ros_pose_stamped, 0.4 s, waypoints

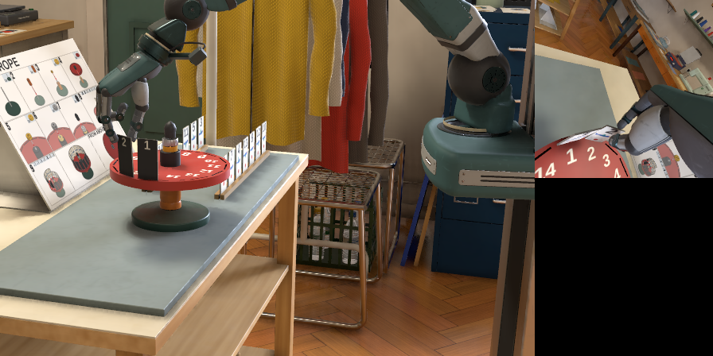R 685 259 184, 3 -7 -100, 89 46 0, 5, tips 15 32 125, 15 61 126, 6 44 74. Camera 363 1689 541, 5 -96 -28, -100 -6 2
pose: {position: {x: 0.6847, y: 0.2585, z: 0.1841}, orientation: {x: 0.521, y: 0.853, z: -0.020, w: 0.032}}
gripper: {position: 0.0052}
thumb: {thumb_x: 0.0151, thumb_y: 0.0322, thumb_z: 0.1249}
index: {index_x: 0.0154, index_y: 0.0612, index_z: 0.1256}
middle: {middle_x: 0.0064, middle_y: 0.0438, middle_z: 0.0736}

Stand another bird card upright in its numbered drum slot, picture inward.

pose: {position: {x: 0.6782, y: 0.1849, z: 0.2136}, orientation: {x: 0.555, y: 0.830, z: -0.024, w: 0.039}}
thumb: {thumb_x: 0.0151, thumb_y: 0.0323, thumb_z: 0.1248}
index: {index_x: 0.0159, index_y: 0.0617, index_z: 0.1254}
middle: {middle_x: 0.0063, middle_y: 0.0438, middle_z: 0.0739}
